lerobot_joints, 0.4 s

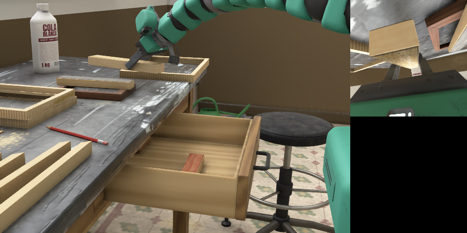R joints -71 26 17 5 30 15 -53, 573 721 212, 21 71 -67, -96 28 0, 45. Torso joints 225. Camera -686 281 432, 93 23 -28, 24 -97 2
{"j1.pos": -70.9, "j2.pos": 26.0, "j3.pos": 16.7, "j4.pos": 4.8, "j5.pos": 30.1, "j6.pos": 14.9, "j7.pos": -52.6, "grip.pos": 41, "t1.pos": 225.2}

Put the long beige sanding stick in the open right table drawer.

{"j1.pos": -70.2, "j2.pos": 20.3, "j3.pos": 16.3, "j4.pos": 12.6, "j5.pos": 16.8, "j6.pos": 7.8, "j7.pos": -43.0, "grip.pos": 32, "t1.pos": 225.0}
